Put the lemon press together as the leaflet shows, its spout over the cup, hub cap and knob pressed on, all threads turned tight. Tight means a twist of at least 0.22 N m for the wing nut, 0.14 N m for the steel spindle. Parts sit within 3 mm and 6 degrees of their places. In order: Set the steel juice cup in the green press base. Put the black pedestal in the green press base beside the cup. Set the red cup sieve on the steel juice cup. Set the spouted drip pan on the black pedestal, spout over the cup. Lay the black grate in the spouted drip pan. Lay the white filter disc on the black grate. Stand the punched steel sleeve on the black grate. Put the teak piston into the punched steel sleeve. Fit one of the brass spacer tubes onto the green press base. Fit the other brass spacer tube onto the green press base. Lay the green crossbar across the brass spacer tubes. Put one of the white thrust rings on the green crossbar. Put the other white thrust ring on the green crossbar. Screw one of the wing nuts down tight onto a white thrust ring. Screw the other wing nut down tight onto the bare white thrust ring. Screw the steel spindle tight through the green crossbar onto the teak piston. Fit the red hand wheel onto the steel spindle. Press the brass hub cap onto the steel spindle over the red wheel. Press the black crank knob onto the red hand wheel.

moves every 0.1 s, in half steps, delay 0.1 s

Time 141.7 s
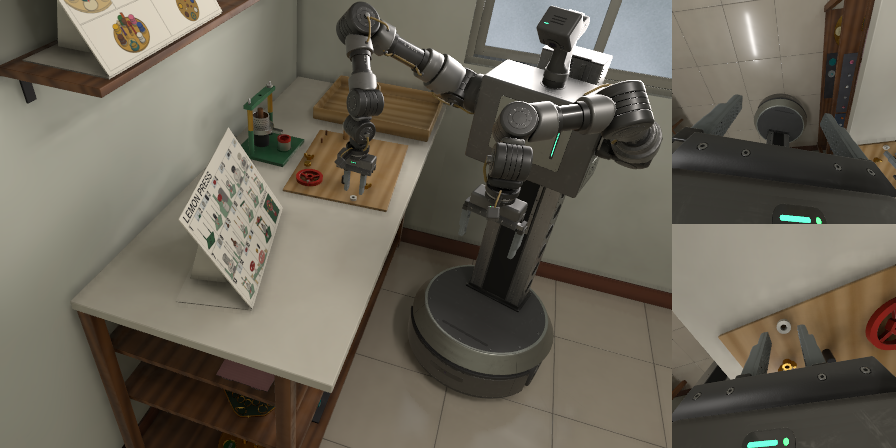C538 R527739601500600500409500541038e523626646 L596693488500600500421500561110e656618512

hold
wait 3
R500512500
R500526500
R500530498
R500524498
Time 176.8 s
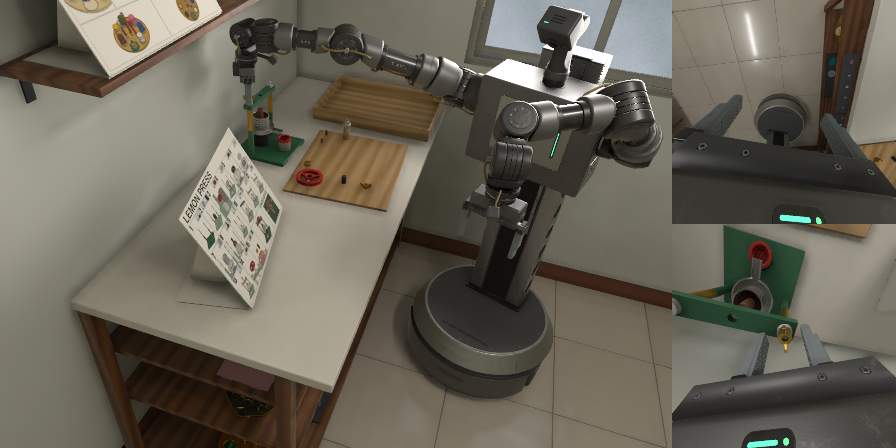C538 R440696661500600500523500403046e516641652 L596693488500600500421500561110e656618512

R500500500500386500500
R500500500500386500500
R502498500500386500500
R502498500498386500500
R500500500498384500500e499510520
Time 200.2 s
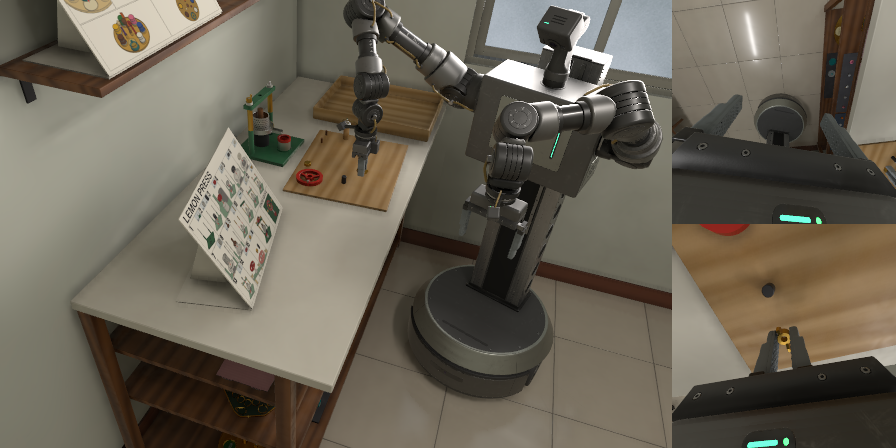C538 R532732623501600500526500596017e530618670 L596693488500600500421500561110e656618512

R442464554500462502500
R440466556500460502500
R440466554502460502500
R440464554502460500500e527488538
R440464554502460500500e526484530
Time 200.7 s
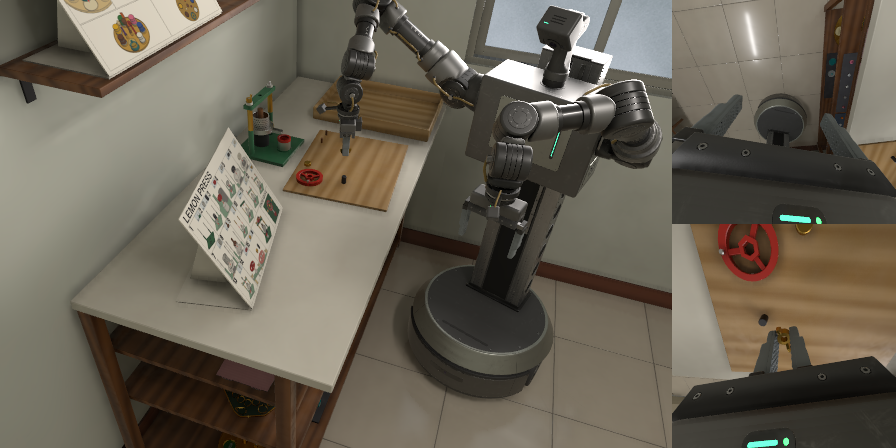C538 R517723637501600499493501600017e537617686 L596693488500600500421500561110e656618512

R440466554500462502500e526484524
R440466556500460502500
R440466556500460502500
R440466556500460500500
R440466554502460500500
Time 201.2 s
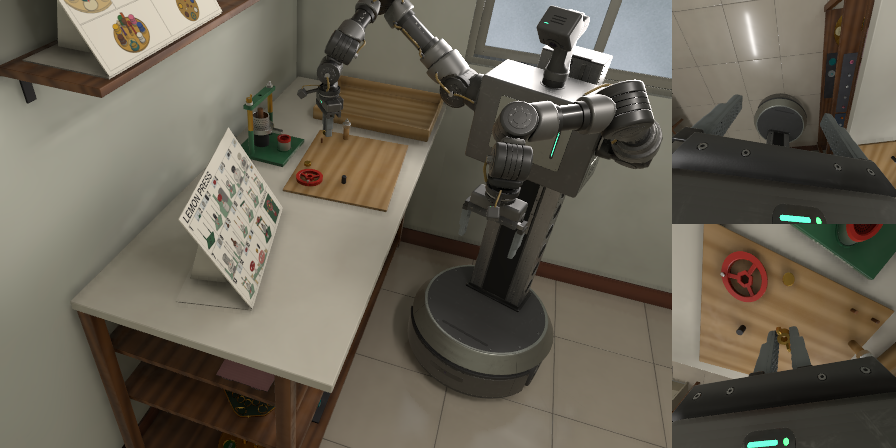C538 R503715650500600499462501593017e541615690 L596693488500600500421500561110e656618512

R442466554502460502500
R442466554500460502500
R440464556500460500500
R440464556500460500500
R442466554500460502500
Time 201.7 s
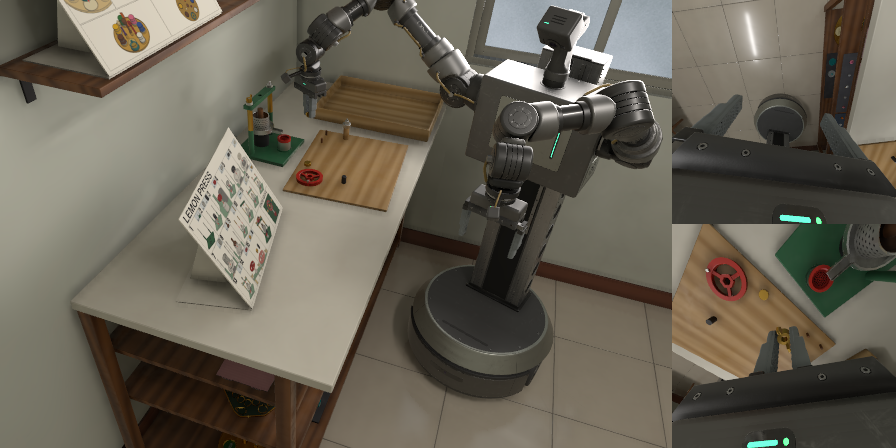C538 R486705665501600499430501572017e542611686 L596693488500600500421500561110e656618512

R442466554500460502500
R440466554502460502500
R440466554502460500500
R442466554500460500500
R440466556500460500500
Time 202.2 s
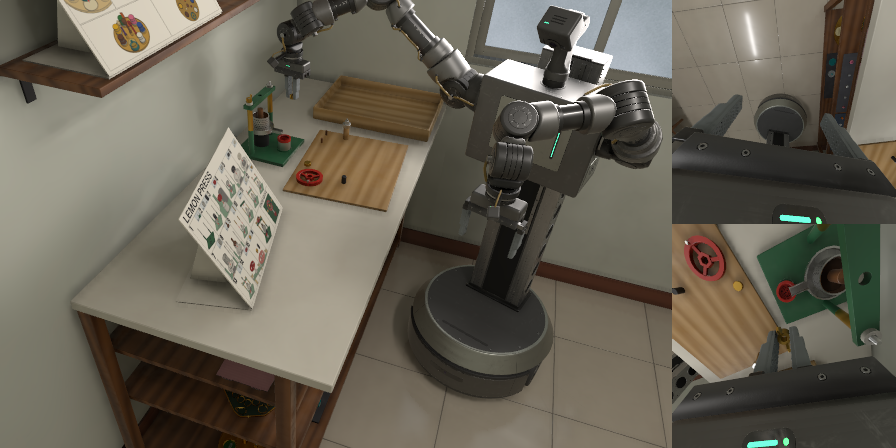C538 R473698678501600500411501546017e539611679 L596693488500600500421500561110e656618512

R440466556500462502500
R442468554500462502500
R449472548500466502500
R457476541500470500500
R466480531500478500500
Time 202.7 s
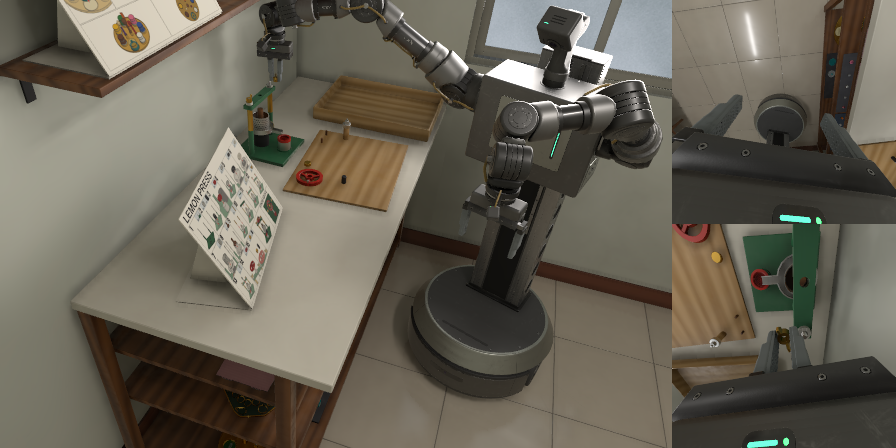C538 R457689692500600500401501512017e528622671 L596693488500600500421500561110e656618512

R477486522500486502500
R487492515500492502500
hold
R500498500500498500500
R500498498
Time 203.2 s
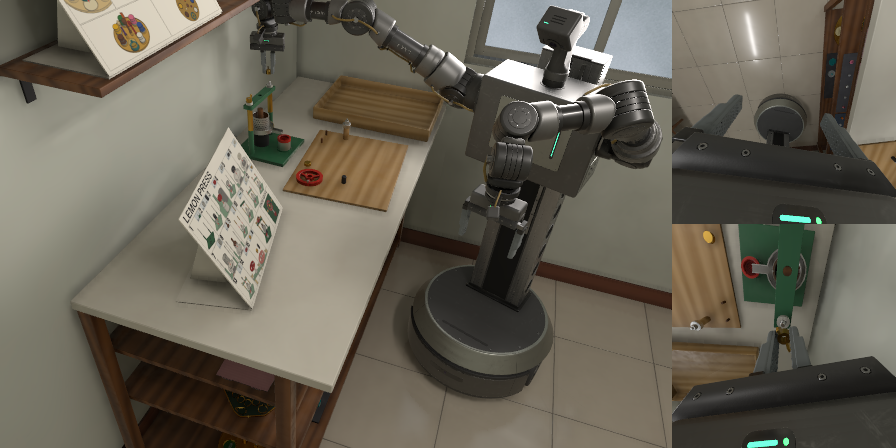C538 R453686697500600500400500502017e525627672 L596693488500600500421500561110e656618512

hold
hold
hold
hold
R502518498500504500500
R504534498500508500500
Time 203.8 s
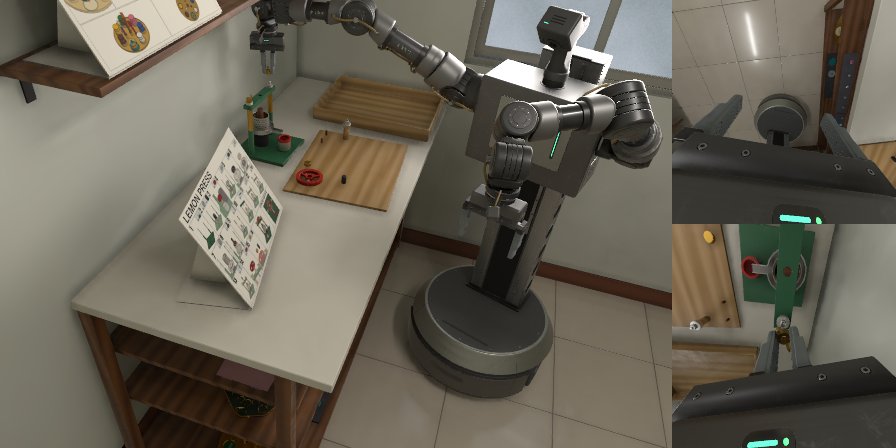C538 R453686696500600500400500502017e525627672 L596693488500600500421500561110e656618512

R504536500
R502526500
R502518500
R502514500
R502512500
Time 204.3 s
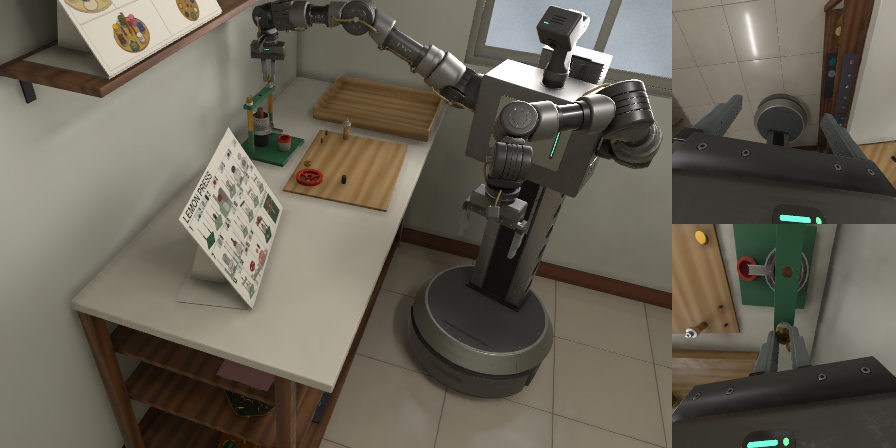C538 R453694696500600500400500505017e525628673 L596693488500600500421500561110e656618512

R500508500
R500504500
hold
L500500500
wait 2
R500504500500546500500
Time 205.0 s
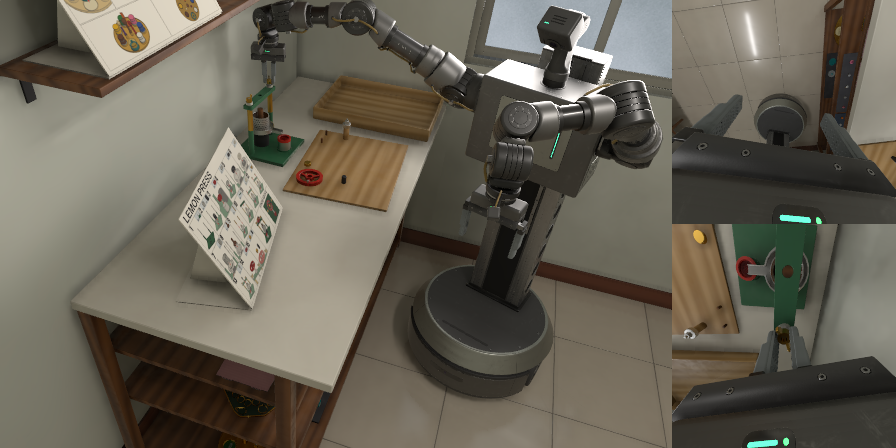C538 R453695696500600500400500505016e525628673 L596693488500600500421500561110e656618512

R500504500500592500500
R500504500500618500500e483528489
R500504500500620500500
R502504500500622498500
R502504500500620498500
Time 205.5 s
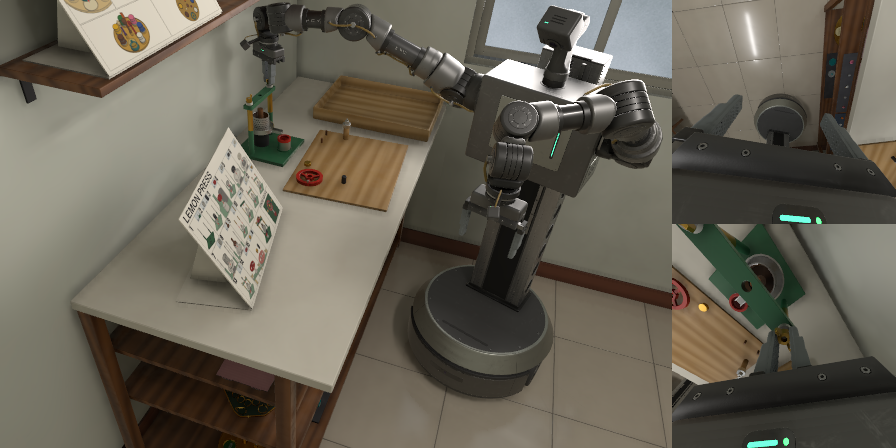C538 R453695696500600500435500576016e522632672 L596693488500600500421500561110e656618512

R502504500500620500500
R502504500500620500500e481544485
R502504498500620498500
R502504498500620498500
R502504498500622500500e492522497
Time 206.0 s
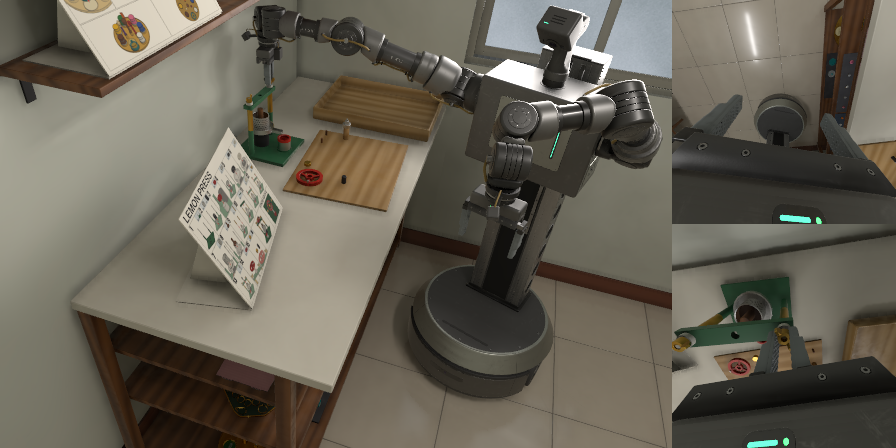C538 R453695696500600500532500595016e518642668 L596693488500600500421500561110e656618512

R502504498500620500500e498506498
R502504498500620500500e500500500
R502504498500620498500e500500500
R502504498498622498500e498506502
R502504498498622500500e498506500
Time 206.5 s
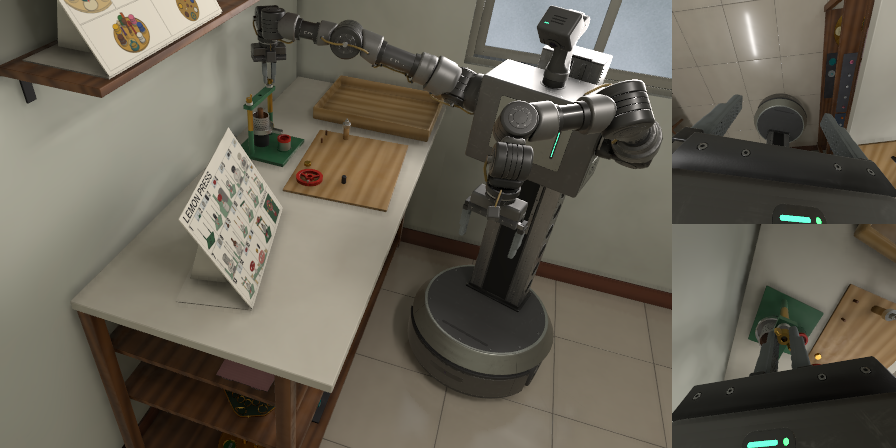C538 R453695697500600500598500520016e517644668 L596693488500600500421500561110e656618512

R500504498500620500500e500500500
R500504496500620498500e502494500
R500504496500618500500e500498500
R500504496498620500500e498504500
R500504498498620500500e498506500
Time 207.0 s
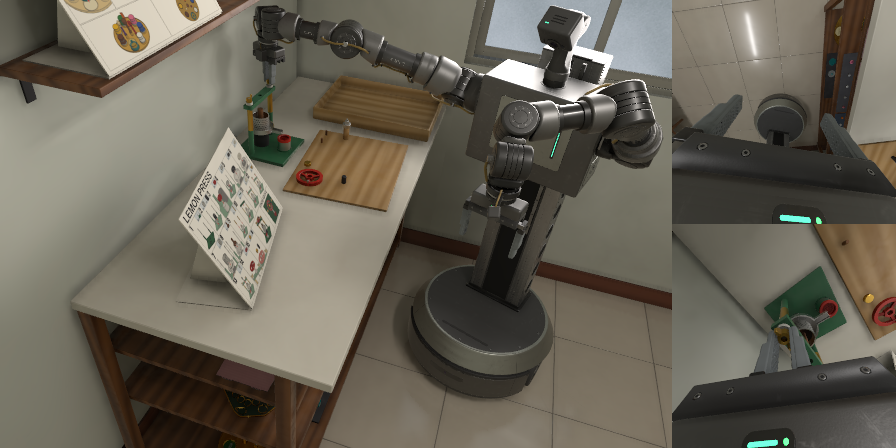C538 R453695697500600501567501426016e517644668 L597693489500600500421500561110e656618512

R500504498498622500500e500502502
R500504498500620500500e500500500
R498504498500614500500e498506500
R498504498498590500500e500504500
R498504498498560500530e502498502
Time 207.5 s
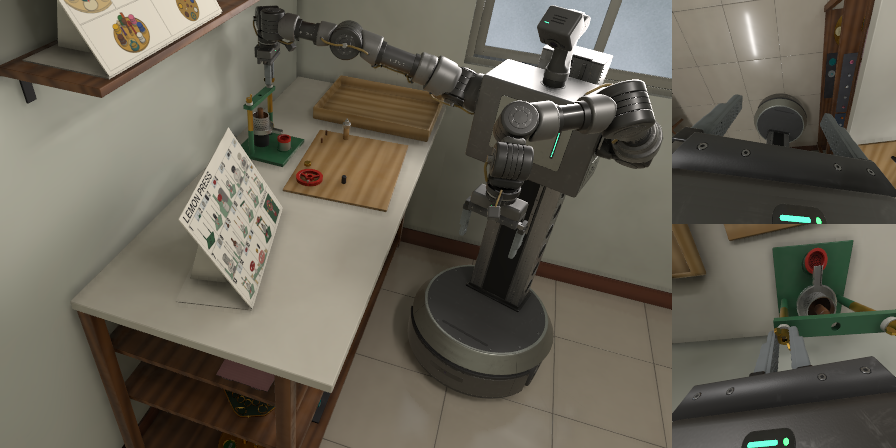C538 R453695696500600500467500406016e517645667 L597693488500600500421500561110e656618512

R498504498500534500500
R498504498500518500500
hold
R500500500
hold
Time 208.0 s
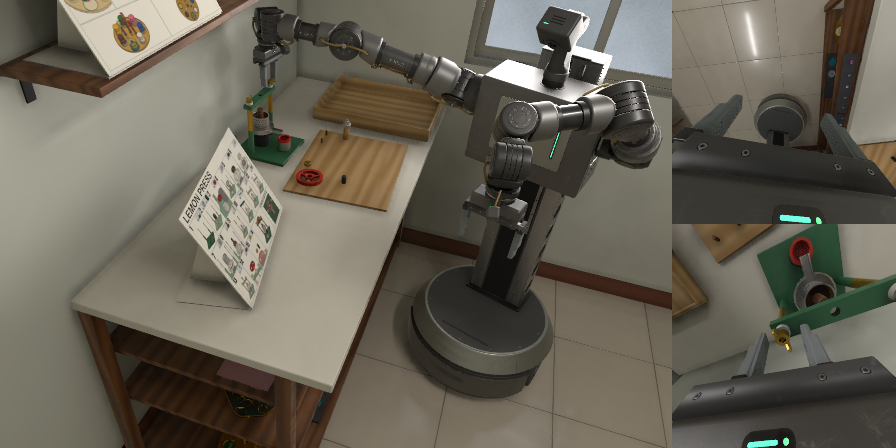C538 R453696696500600500452500412046e517645667 L596693488500600500421500561110e656618512

hold
hold
hold
hold
hold
R502498500500456500500
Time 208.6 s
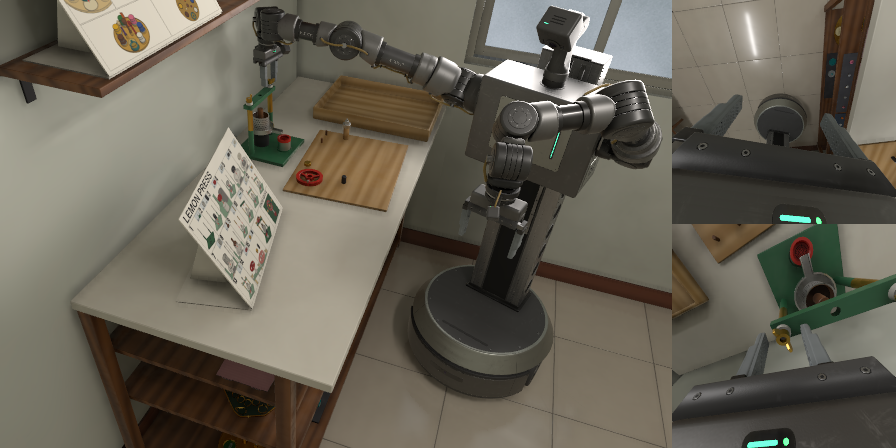C538 R453696696500600500452500412046e517645668 L596693488500600500421500561110e656618512

R500498500500410500500
R500498500500386500500
R502498500500386500500
R502498500500388500500
R500498500500386500500
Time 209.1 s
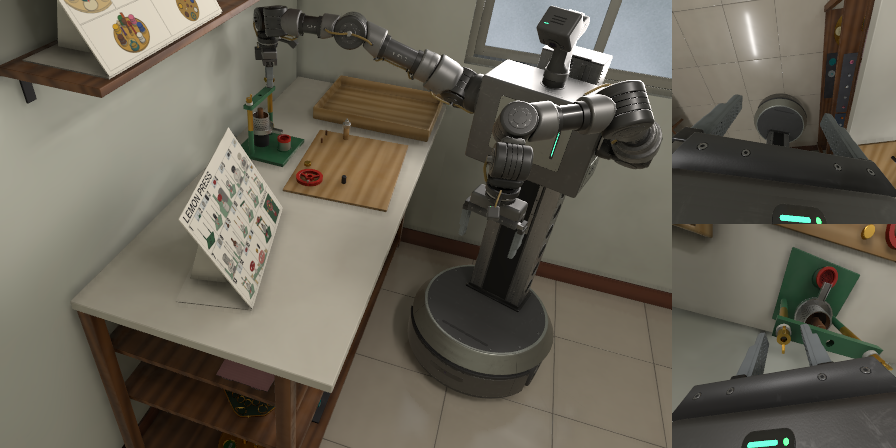C538 R453695696500600500538500407046e521636670 L596693488500600500421500561110e656618512

R500500500500386500500
R500500500500386500500
R500498500500386500500
R500498500500386500500
R500498500498386500500
